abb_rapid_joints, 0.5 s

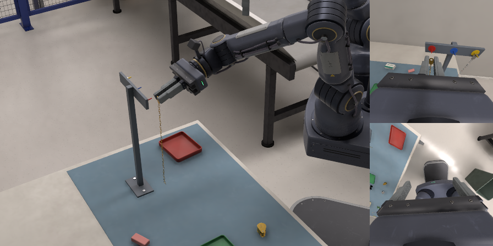R joints -51 32 -1 60 -13 104 49, 372 61 439, 0 0 -100, 0 -100 0, 110. L joints 58 10 50 113 63 -55 -68, 491 498 343, 57 75 -34, 80 -60 0, 12. Torso joints 524. Camera -122 1706 1228, 33 -74 -59, -92 -38 -4
T_ROB_R: MoveAbsJ [-51.0,31.8,-0.7,60.1,-12.6,103.5,49.1], vmax, fine, tool0;
T_ROB_R: g_MoveTo 110.0;
T_ROB_L: MoveAbsJ [57.6,10.0,49.6,112.8,63.3,-54.9,-68.2], vmax, fine, tool0;
T_ROB_L: g_MoveTo 11.6;
Set_torso [524.2];

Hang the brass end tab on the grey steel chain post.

T_ROB_L: MoveAbsJ [57.6,10.2,49.2,110.7,64.3,-53.8,-70.3], vmax, fine, tool0;
T_ROB_L: g_MoveTo 8.7;
